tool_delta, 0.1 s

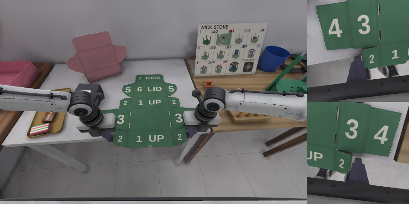R 167 559 249, -7 100 -1, 100 7 5, 0. L -195 555 231, 7 100 0, 100 -7 5, 0. Base. Head 0 52. Camera 568, 0 78 62, 100 0 0

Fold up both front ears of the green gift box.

R500499500500500500500 L501500504500500500500 B500500500
